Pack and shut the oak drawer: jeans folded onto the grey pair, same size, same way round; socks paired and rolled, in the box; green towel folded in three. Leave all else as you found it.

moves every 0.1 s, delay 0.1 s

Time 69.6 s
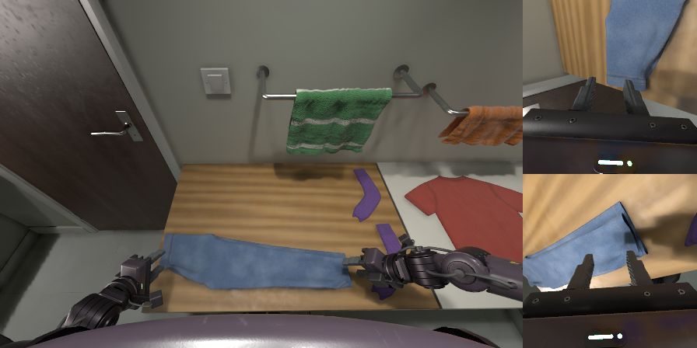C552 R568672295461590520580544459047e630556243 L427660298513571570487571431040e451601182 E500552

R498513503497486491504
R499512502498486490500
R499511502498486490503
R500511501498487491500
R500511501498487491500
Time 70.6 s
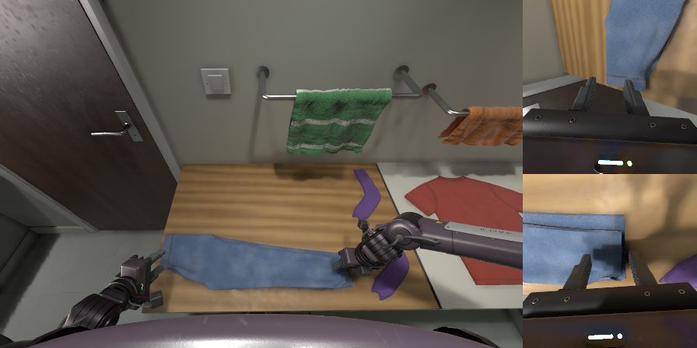C552 R569687296486599500599514499054e623568264 L427660298513571570487571431040e452601182 E500552

R499508499
R499506499
R499505500
R499504500
R499502499
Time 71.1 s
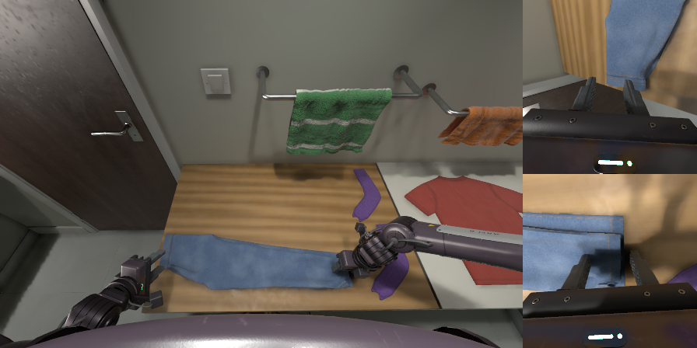C552 R568691297486599500599514500057e622569265 L427660298513571570487571431040e452601182 E500552

hold
hold
R498502499500500501495
R497501499500500501490
R496501499 L499499499
R495501499500500502485
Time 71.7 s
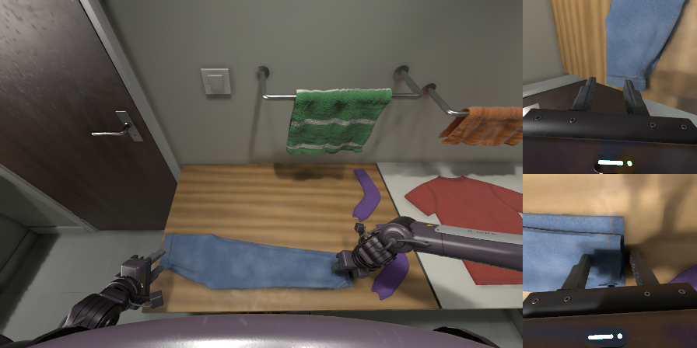C552 R568691297487599500599513500051e622570266 L427660298513571570487571431040e452601182 E500552

R494501499500500503500
R495501499500500503493
R494501499500500504500
R495501500500500504496
R494501500500500504500
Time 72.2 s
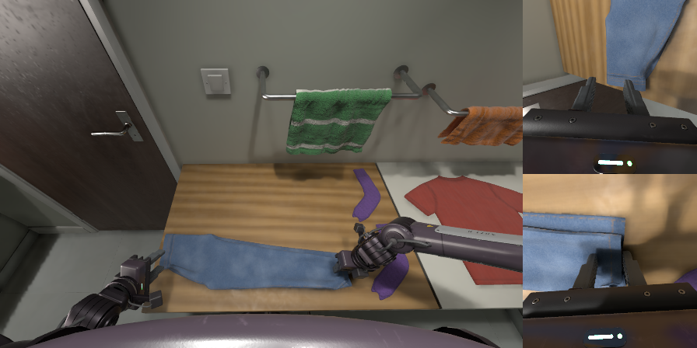C552 R567691297483598500598517499033e622570265 L427660298513571570487571431040e451601182 E500552

R494501500500500504494
R493501500500500505500
R494501499500500505496
R493501499
R494501499500500502494
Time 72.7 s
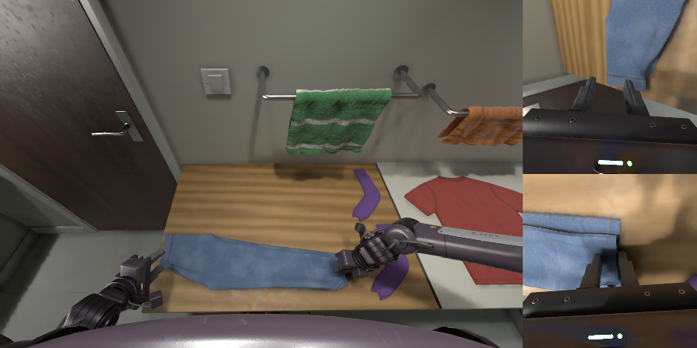C552 R565691297477597500597523499024e622569264 L427660298513571570487571431040e451601183 E500552

R493500499
R495500499500500501495
R496500499
R497499499
hold
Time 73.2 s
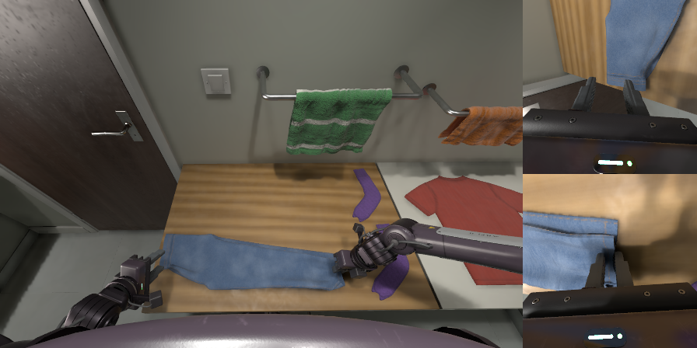C552 R563691297476597500597524499014e622570265 L427660298513571570487571431040e451601182 E500552

hold
hold
R499495499
R499491499500500500503
R500492499
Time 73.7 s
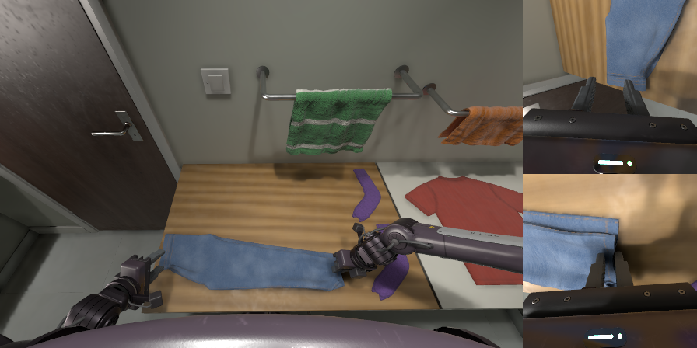C552 R563689297476597500597524499013e622569264 L427660298513571570487571431040e451601182 E500552

R500494499500500500512
R499496499501500498500
R499498500501500496513
R498500500500500495500
R496500500500500495510
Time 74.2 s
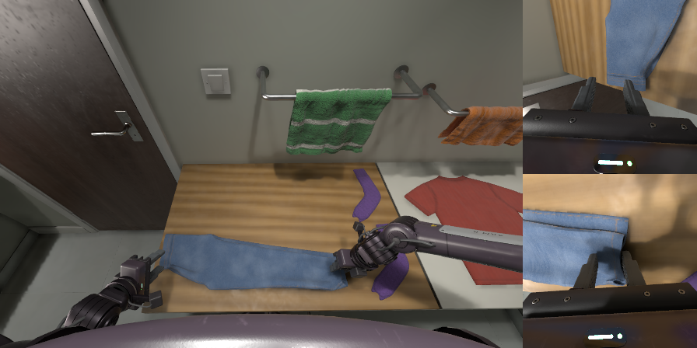C552 R563688297480598500598520499035e622569265 L427660298513571570487571431040e451601182 E500552

R496500499500500495500
R496500499500500495509
R497500499500500495500
R497500500500500495509
R497500500500500495500
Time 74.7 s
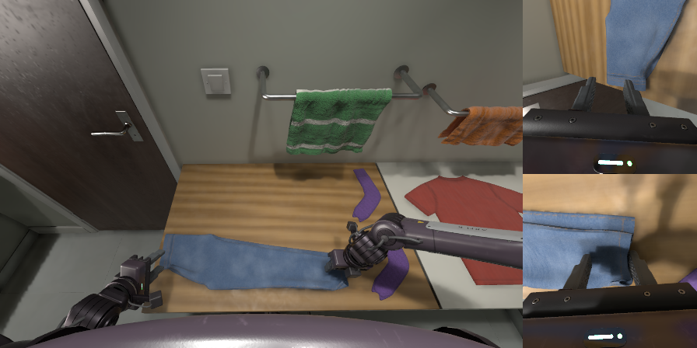C552 R561688297490600500600510499063e620571269 L427660298513571570487571431040e452601182 E500552

R499500500500500495500
R499502499
R499504498
R500505498
R500505499
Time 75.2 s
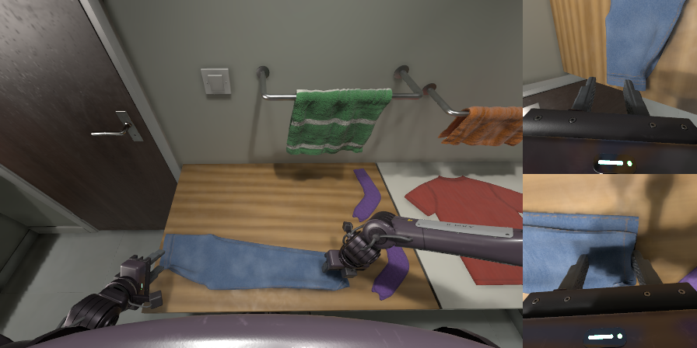C552 R561690297494600500600506499063e618573271 L427660298513571570487571431040e452601182 E500552

R499505499
R499504499
R499502499
hold
hold
R498502499500500500493
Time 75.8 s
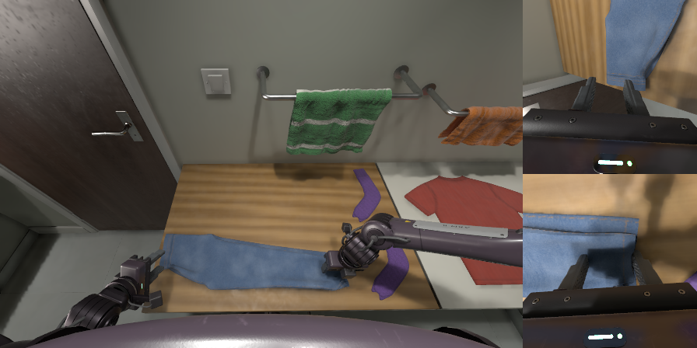C552 R561691297494600500600506499063e617574272 L427660298513571570487571431040e452601182 E500552

R497502499500500501490
R496502499
R496502499500500501490
R496502499
R496502499500500501494
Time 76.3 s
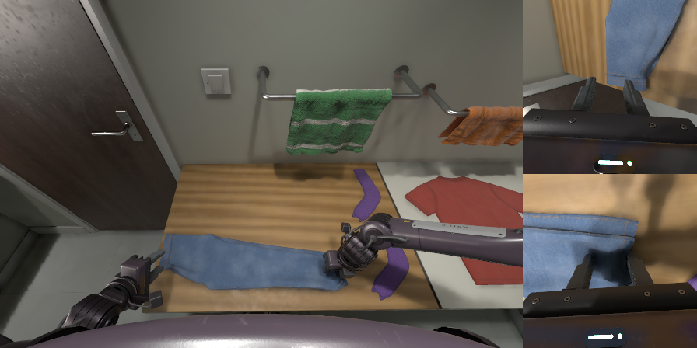C552 R560691297494600500600506499048e617574272 L427660298513571570487571431040e452601182 E500552

R496502498
R496502498500500502496
R496502498
R496502498500500502495
R495502498
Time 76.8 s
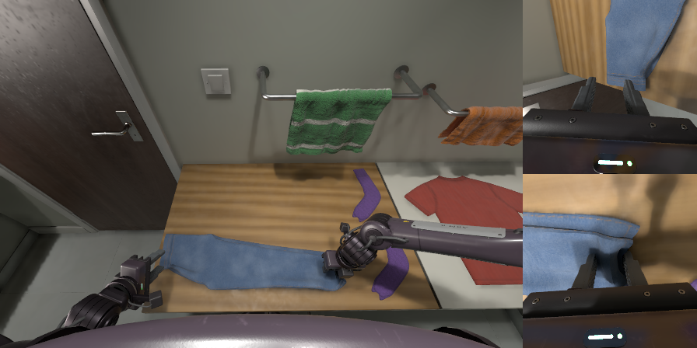C552 R559691297492600500600508499034e617574272 L427660298513571570487571431040e452601182 E500552

R496502498500500502494
R496502499
R497502499500500502496
R496502499500500503500
R496502498500500504494
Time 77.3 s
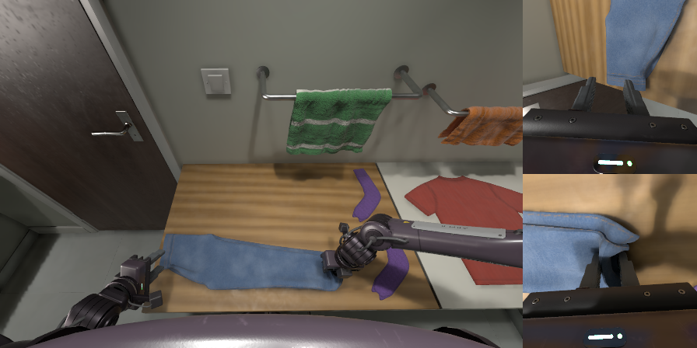C552 R557691297488599500599512499024e617574271 L427660298513571570487571431040e452601182 E500552

R496502498500500504500
R497502498500500504493
R496502499
R497501499
hold
